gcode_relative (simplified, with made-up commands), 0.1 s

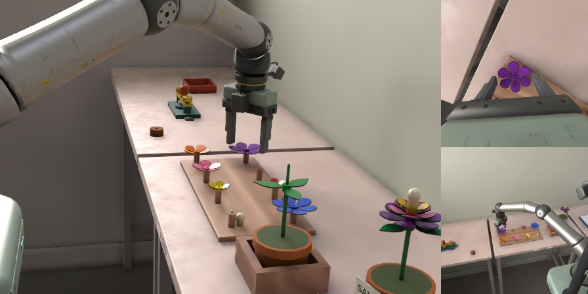R 586 436 907, 0 0 -100, 61 -79 0, 78. Camera 224 -749 1312, 23 92 -32, 97 -23 4

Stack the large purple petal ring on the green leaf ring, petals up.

G91 G1 X0.2 Y0.1 Z-2.0 A0.0 B0.0 C0.0 S74.7
